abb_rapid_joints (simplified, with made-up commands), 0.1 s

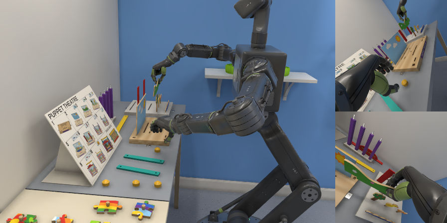R joints 69 78 -65 114 60 -61 42, 497 -358 1010, 11 0 -99, 99 -1 11, 0, tips 15 38 124, 24 53 125, 7 53 125, -10 43 56, -22 41 51. L joints 59 74 -93 125 1 -5 63, 400 150 897, 31 -38 -87, -54 68 -49, 45, tips 15 -17 124, 21 -76 125, 4 -77 125, -12 -78 122, -27 -79 109. Torso joints 428. Base. Camera 263 1333 1413, 10 -94 -32, -99 -11 2
T_ROB_R: MoveAbsJ [69.1,77.8,-65.3,114.5,60.4,-61.2,41.9], v10, fine, tool0;
T_ROB_R: g_MoveTo 0.2;
T_ROB_R: Set_thumb [15.3,37.8,124.1];
T_ROB_R: Set_index [23.9,52.8,125.4];
T_ROB_R: Set_middle [6.5,53.2,124.7];
T_ROB_R: Set_ring [-10.1,43.0,55.9];
T_ROB_R: Set_little [-21.7,41.4,51.1];
T_ROB_L: MoveAbsJ [58.7,74.2,-92.8,124.8,1.4,-4.7,63.0], v10, fine, tool0;
T_ROB_L: g_MoveTo 45.0;
T_ROB_L: Set_thumb [15.3,-16.6,124.2];
T_ROB_L: Set_index [21.0,-76.5,125.2];
T_ROB_L: Set_middle [4.1,-76.8,125.2];
T_ROB_L: Set_ring [-12.4,-77.7,121.7];
T_ROB_L: Set_little [-27.3,-79.1,109.1];
Set_torso [428.1];
Set_base [0.0,0.0,0.0];

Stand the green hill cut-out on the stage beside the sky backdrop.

T_ROB_R: MoveAbsJ [71.6,74.5,-70.5,123.1,49.5,-63.5,55.7], v400, fine, tool0;
T_ROB_R: g_MoveTo 0.0;
T_ROB_R: Set_thumb [16.3,52.1,119.2];
T_ROB_R: Set_index [21.9,45.2,122.3];
T_ROB_R: Set_middle [5.4,47.8,122.0];
T_ROB_R: Set_ring [-10.4,42.5,56.0];
T_ROB_R: Set_little [-21.3,41.4,51.1];
T_ROB_L: MoveAbsJ [59.1,74.3,-93.1,124.9,1.5,-4.7,63.0], v20, fine, tool0;
T_ROB_L: g_MoveTo 45.4;
T_ROB_L: Set_thumb [15.4,-16.3,124.2];
T_ROB_L: Set_index [20.9,-76.3,125.2];
T_ROB_L: Set_middle [4.1,-76.9,125.2];
T_ROB_L: Set_ring [-12.5,-77.7,121.7];
T_ROB_L: Set_little [-27.2,-79.2,109.4];
Set_torso [427.3];
Set_base [-0.1,-0.1,0.0];
